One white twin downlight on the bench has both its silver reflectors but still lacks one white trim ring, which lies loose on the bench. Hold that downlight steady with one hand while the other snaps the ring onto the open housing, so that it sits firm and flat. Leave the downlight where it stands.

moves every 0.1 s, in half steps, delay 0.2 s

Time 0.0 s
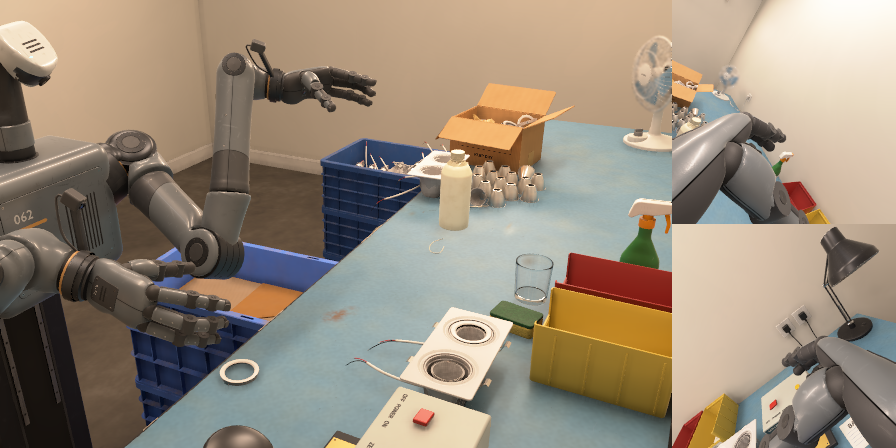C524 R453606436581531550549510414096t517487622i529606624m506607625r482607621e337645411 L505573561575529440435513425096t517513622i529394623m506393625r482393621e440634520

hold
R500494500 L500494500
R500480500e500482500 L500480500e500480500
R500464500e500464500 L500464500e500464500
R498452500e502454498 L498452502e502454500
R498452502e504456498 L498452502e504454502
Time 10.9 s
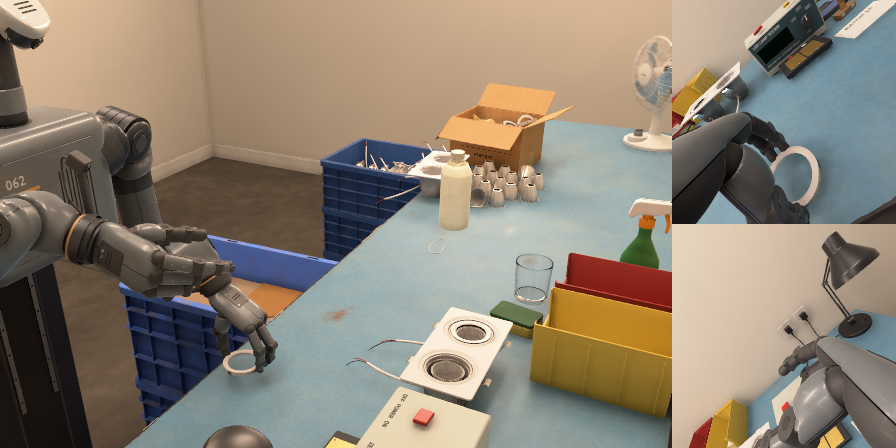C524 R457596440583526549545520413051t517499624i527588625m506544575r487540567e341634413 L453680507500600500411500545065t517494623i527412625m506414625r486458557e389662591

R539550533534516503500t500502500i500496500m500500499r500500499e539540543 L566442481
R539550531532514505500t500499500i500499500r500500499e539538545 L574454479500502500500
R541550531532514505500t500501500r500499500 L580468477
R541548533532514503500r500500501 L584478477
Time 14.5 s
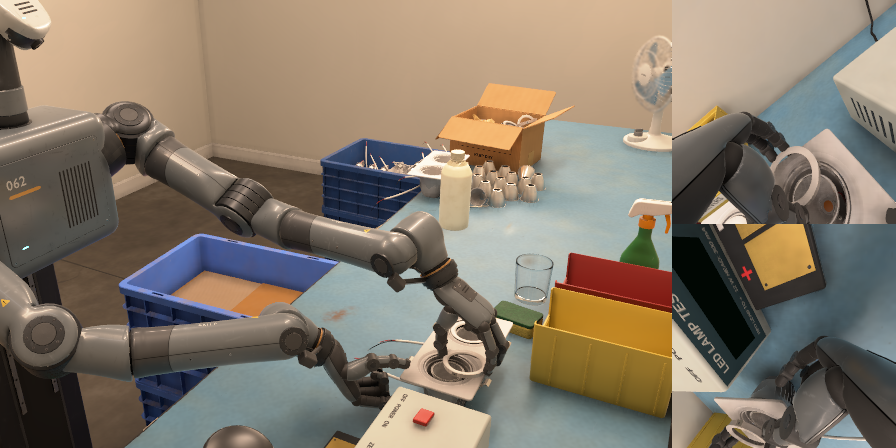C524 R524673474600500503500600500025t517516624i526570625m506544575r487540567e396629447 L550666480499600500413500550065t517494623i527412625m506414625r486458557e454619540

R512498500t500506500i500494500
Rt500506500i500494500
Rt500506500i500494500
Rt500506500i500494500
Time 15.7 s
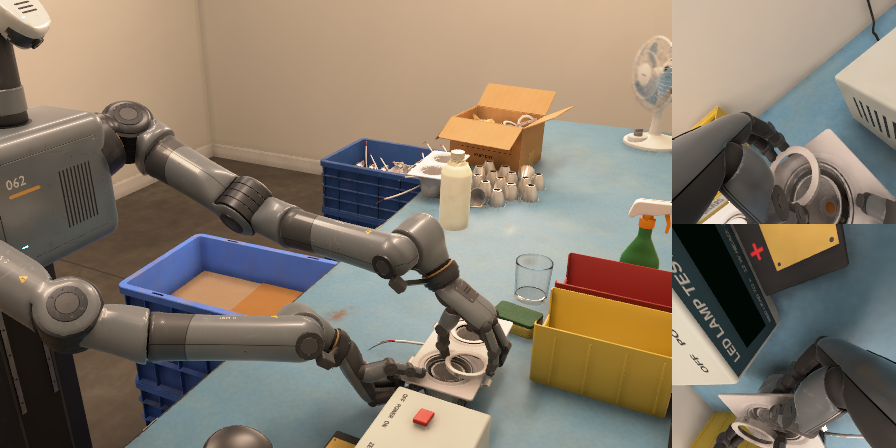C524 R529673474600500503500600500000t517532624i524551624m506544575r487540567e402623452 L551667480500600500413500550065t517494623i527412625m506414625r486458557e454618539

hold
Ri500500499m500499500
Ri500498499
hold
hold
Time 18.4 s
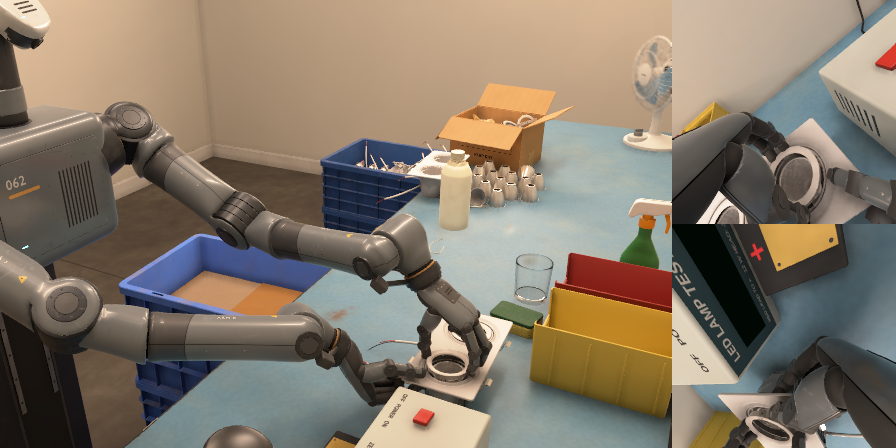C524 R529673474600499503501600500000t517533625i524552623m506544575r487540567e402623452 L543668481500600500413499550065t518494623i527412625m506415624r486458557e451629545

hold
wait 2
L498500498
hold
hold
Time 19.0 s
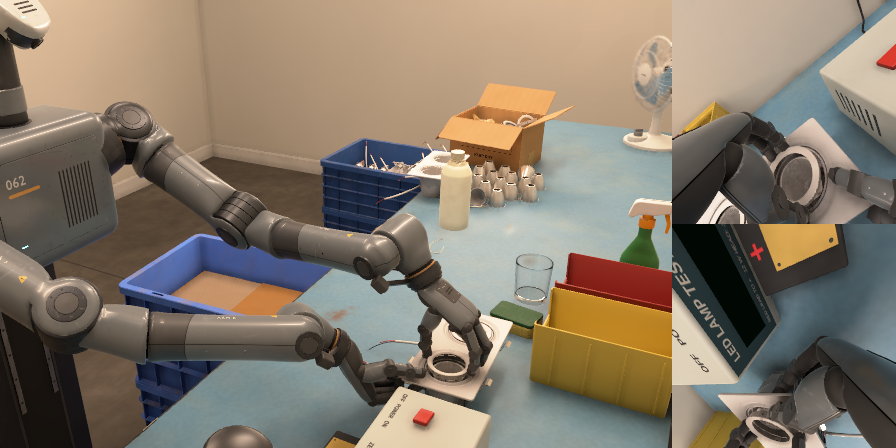C524 R529673474600499503501600500000t517533625i524552623m506544575r487540567e402623452 L543668481500600501413499550064t517494624i527412625m506414624r486458557e451628545

hold
Lt500494500i500503500m500503500
Lt500501500i500501500m500501500
Li500499500m500499500
Lt500501500i500498500m500498500
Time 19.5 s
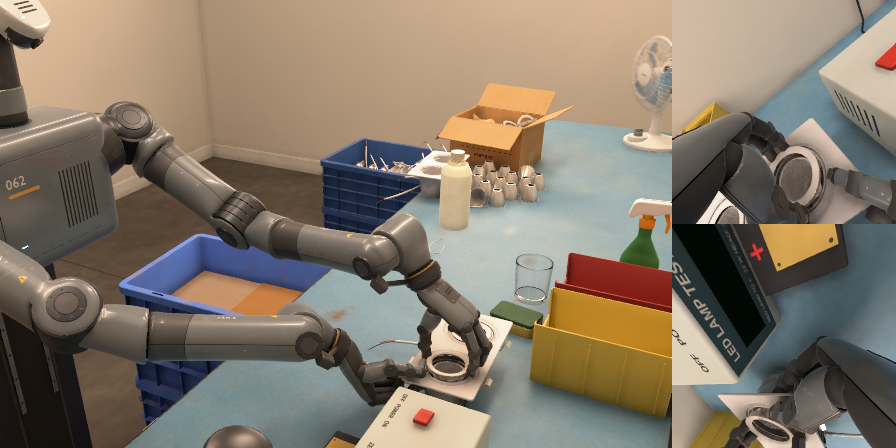C524 R529673474600499503501600500000t517533625i524552623m506544575r487540567e402623452 L543668481500600501413499550065t517494624i527412625m506414624r486458557e451629545

Lt500501500i500497500m500497500
Lt500502500i500497500m500497500
Lt500503500i500497500m500496500
Li500499500
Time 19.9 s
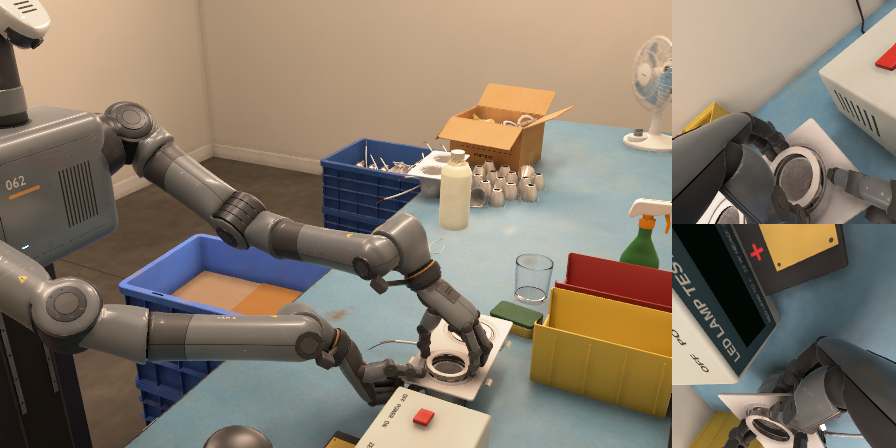C524 R529673474600499503501600500000t517533625i524552623m506544575r487540567e402623452 L543668481500600501413499550069t517496623i528410625m506412624r486458557e451629545

hold
hold
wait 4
L500498500t500494500i499506500m500506500r500502510
L502494500500502498500t500488500i499511500m500511500
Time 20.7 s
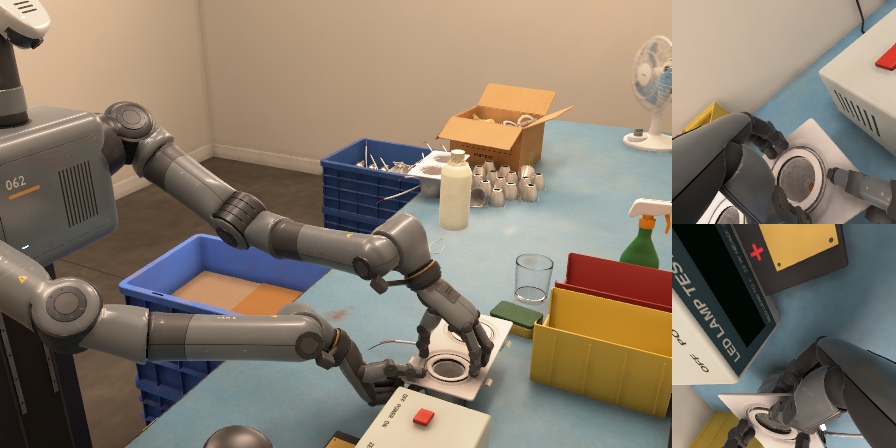C524 R529673474600499503501600500000t517533625i524552623m506544575r487540567e402623452 L543668481500600500413499550075t516499623i528408625m506409624r486458557e451629545

L502492500t500488500i499512500m500511500
Lt501489500i500505500m500505500r500500502
Lt501500500i500501500r500500501
Lt500499500i500502500m500501500
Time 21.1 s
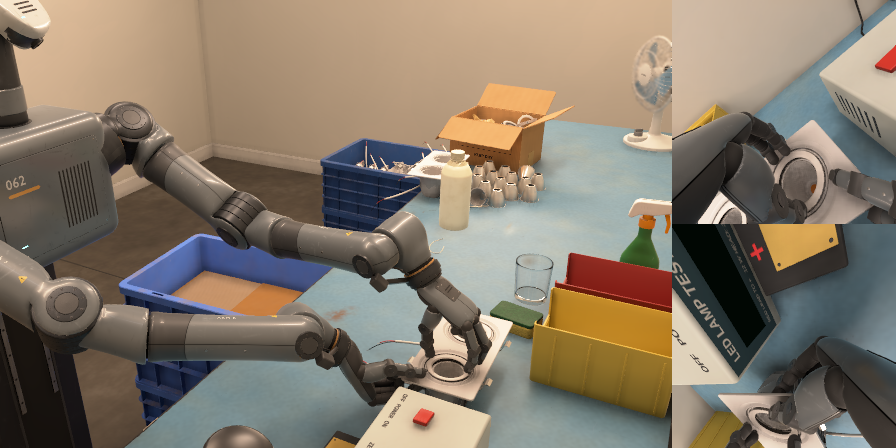C524 R529673474600499503501600500000t517533625i524552623m506544575r487540567e402623452 L543666481500600500414500551052t517488624i527419625m506419624r487460566e451629546

Lt501483497i499511499m500510498r500500498
Lt500499500i500502500m500501500r500500501
L500502500r500500501
L500508500t499508501r500500501
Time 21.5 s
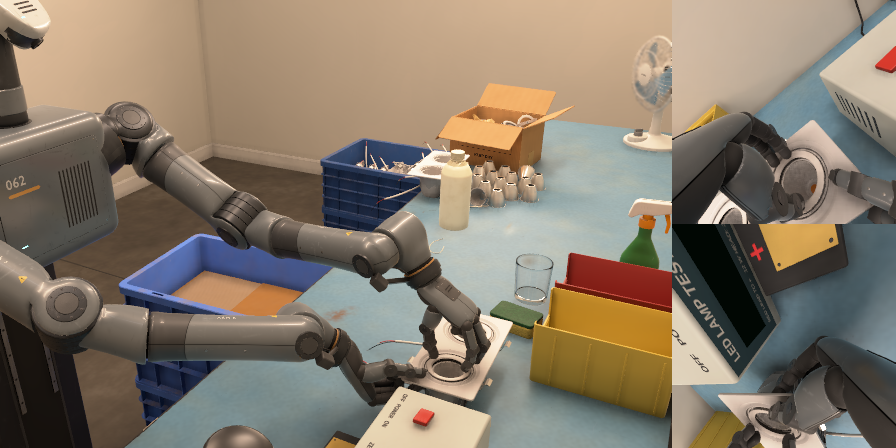C524 R529673474600499503501600500000t517533625i524552623m506544575r487540567e402623452 L543666481500600500414500551036t517478623i526425624m506425623r487460566e451629546

L500512500
L500512500
L500514500i500499500
L500518500
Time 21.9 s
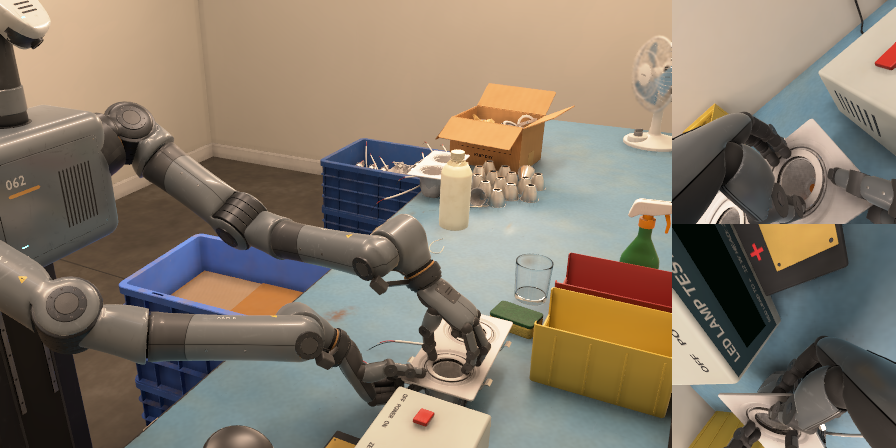C524 R529673474600499503501600500000t517533625i524552623m506544575r487540567e402623452 L543668481501600500414500551047t517485624i526422625m506421624r487460567e451629545

L500522502
Ri500498499 L500526502
L500532502i500498501
Ri500497499 L500536502i500497501m500500501
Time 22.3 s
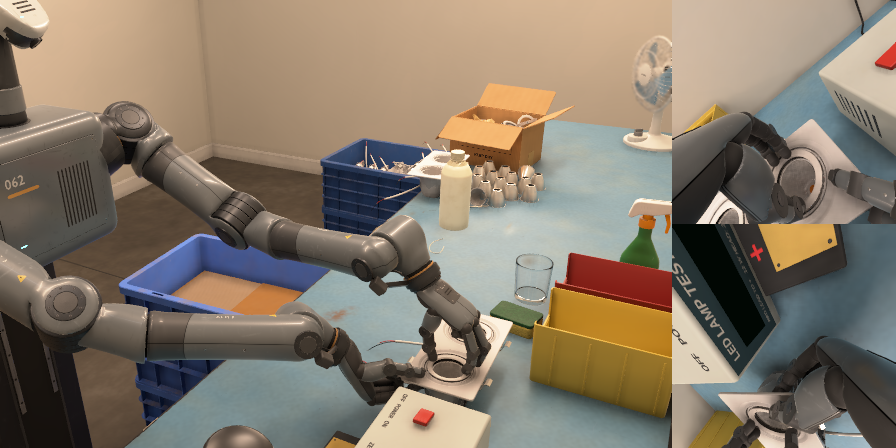C524 R529673474600499503501600500000t517534625i524553624m506544575r487540567e402623452 L544668481502600499414502551047t516485623i526422624m506421624r487460567e451629545

L498540502t501500500
L500546502
Rt500503499 L500548502i500496500
R506506498 L506506498500500502500i500495501
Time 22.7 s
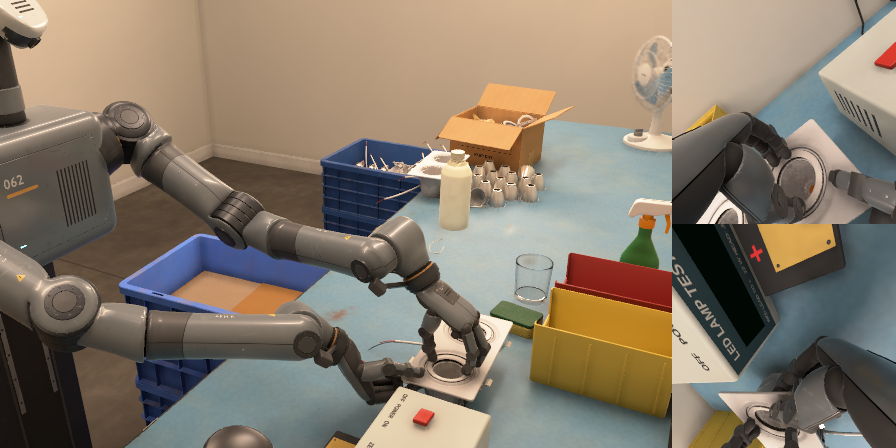C524 R529672474600499503501600500000t517535624i524553624m506544575r487540567e402623452 L544668481503600499414503551047t516486623i526423625m506422624r487460567e450629545

Lt501498501i501494501m500498501
hold
Ri500499500 Li500501499
Lt501496500
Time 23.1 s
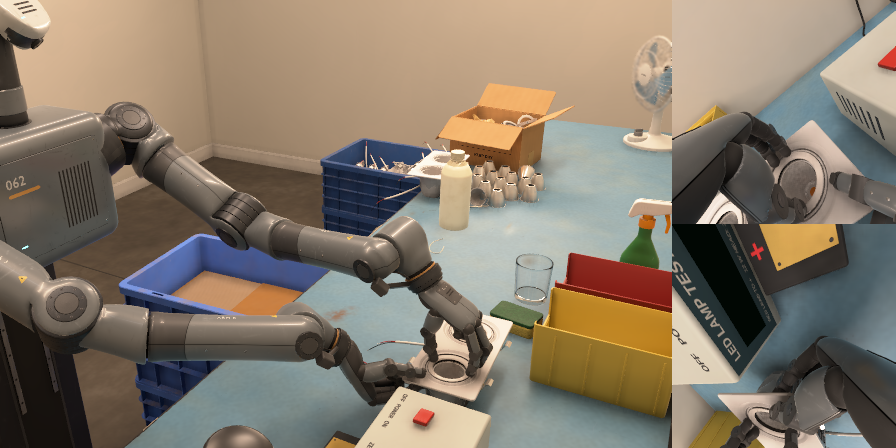C524 R529673474600499503501600501000t516534624i524551623m506544575r487540567e402623452 L544668481502600499414503551051t517488624i527419625m506422625r487460567e451629545

Ri500498499 Li500502500
Rt500503499 L500506498500500500500t501499500i500498500m500495500
Rt500501500i500499500 L500486500t501506500i501492500m500488500
Rt500499500i500501500 L498462500498500498500t501513500i501487500m500481499
Rt500499500i500502500 L490436508494500488500t500519499i501484500m500483499
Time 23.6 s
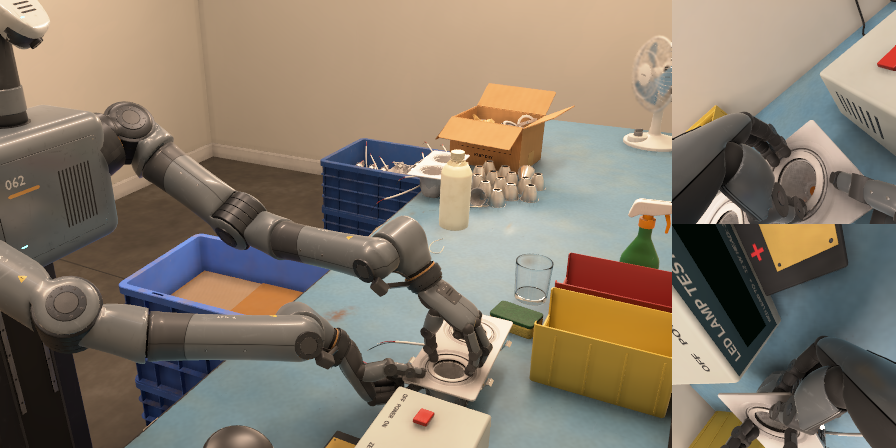C524 R529673474600500503500600500000t516534624i524552623m506544575r487540567e402623452 L544668481502600499414503551050t517487624i527420625m506421625r487460567e451629545

R498500498t500499499i500503500 L478428516488500480500t499516499i501486500m500488500
R490498498t500499500i500504501 L470434525482500476500i501492500
R476500498t501496500i501506501e485506468 L467444529480500472500m500498500
R446500499t501492500i501512501e467512439 L461456531482502472500
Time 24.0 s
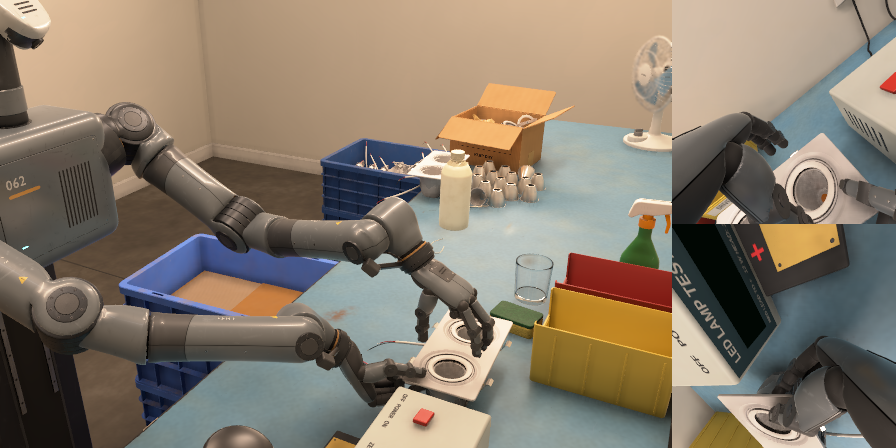C524 R529673474600500503500600501000t516532624i524553623m506544575r487540567e402623452 L542656482510599494414512550088t517505624i528401625m506400624r487460567e449634550

R418498495t501488500i502516501e445522419 L457462533482502472500
R408488490494500500500t500485499i502519500 L453466537480500472500
R410472486490500500500t500484499i502518500 L449470539480500472500
R420458481484500498500t500483499i502518500 L449474541482500472500
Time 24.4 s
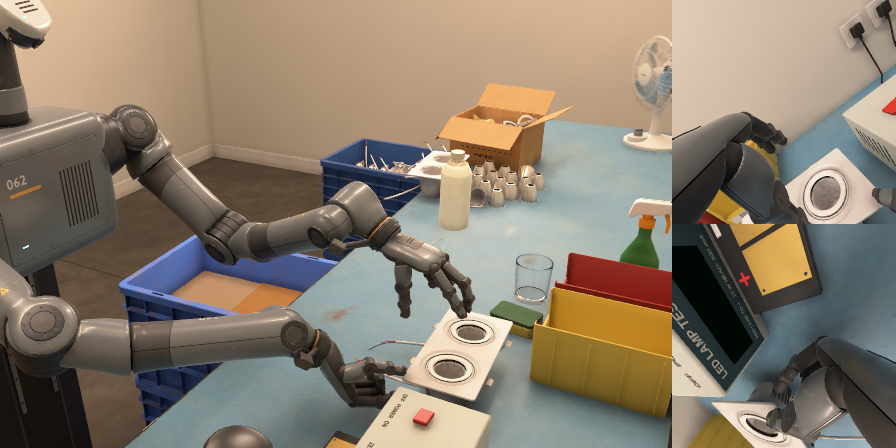C524 R519673473600500503500600500014t517524624i525566625m506544575r487540567e394627440 L535646488530593479420536547094t517509623i529399625m506398624r487460567e439646562

R426448477480500498500 L449478543482500474500
R432442473478500498500t500493500 L457482535484502478500
R435438471478500498500i500502500 L468488525488502484500
R448448475482502498500 L484494512494500492500
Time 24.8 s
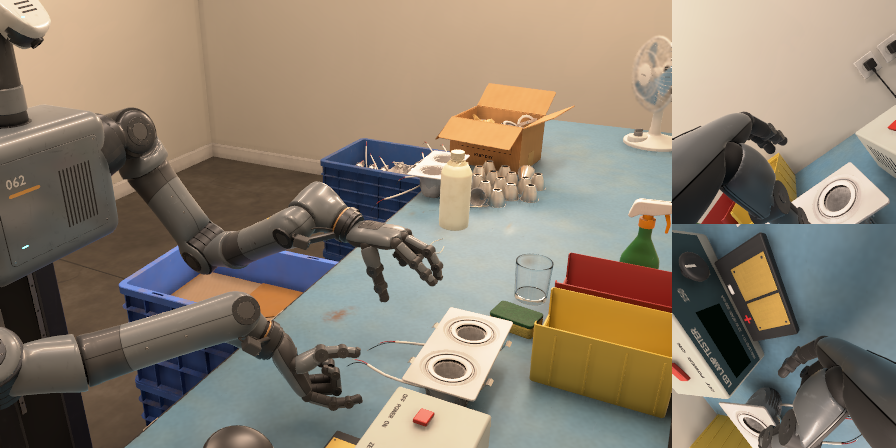C524 R501665470600500503501599489045t517505623i527588625m506544575r487540567e382628426 L525639497548581467429558540094t517509623i529399625m506398624r487460567e424656572

R464462483486502500500
R482480490492500500500
R496492496
R500498500 L500500500
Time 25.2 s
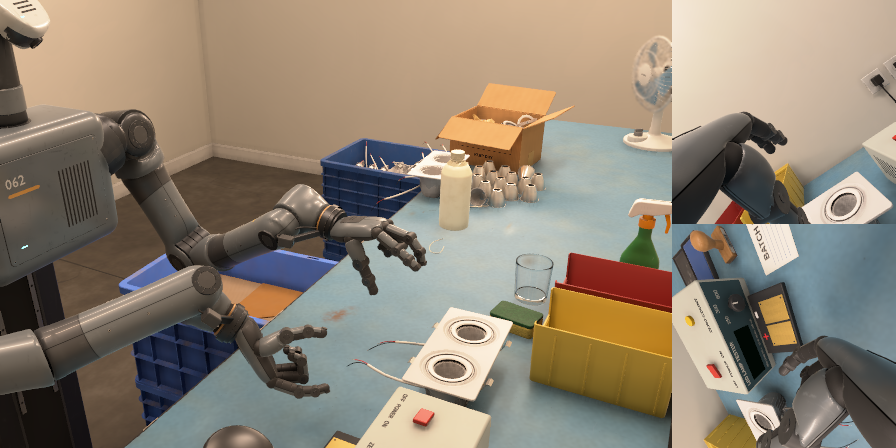C524 R489654464600500503501597476049t517502623i528590625m506544575r487540567e375623417 L521636500554575462434566536094t517509623i529399625m506398624r487460567e418659575

hold
hold
hold
hold
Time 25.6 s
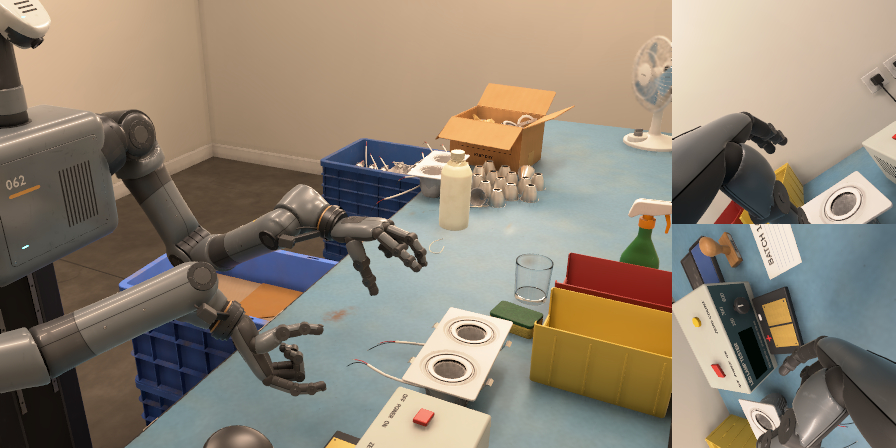C524 R488653464600500503501597475049t517502623i528590625m506544575r487540567e374623417 L521637500554575462434566536094t517509623i529399625m506398624r487460567e418659575

hold
hold
hold
hold
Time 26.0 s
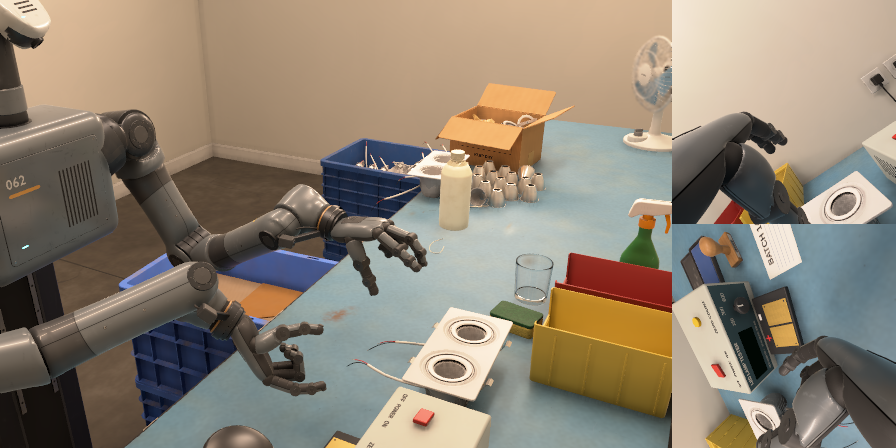C524 R488653464600500503501597475049t517502623i528590625m506544575r487540567e374623417 L521637500554575462434566536094t517509623i529399625m506398624r487460567e418659575

done
